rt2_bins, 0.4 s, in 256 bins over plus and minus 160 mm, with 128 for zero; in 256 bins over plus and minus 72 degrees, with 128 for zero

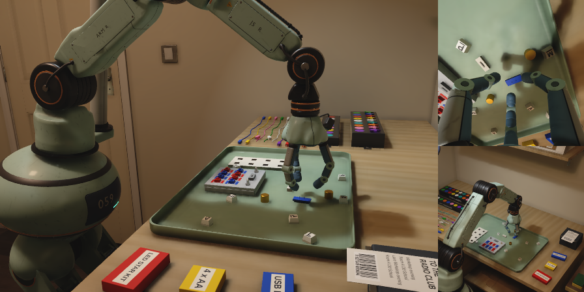R 563 20 48, 0 -1 -100, 49 -87 0, 42, tips 0 -29 146, 25 15 146, -24 14 146. Base. Camera 644 -768 352, -32 91 -27, 95 32 -4

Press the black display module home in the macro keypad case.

0 129 139 119 128 129 167 176 128 128 128 128 128 128 128 128 128 128 128 128
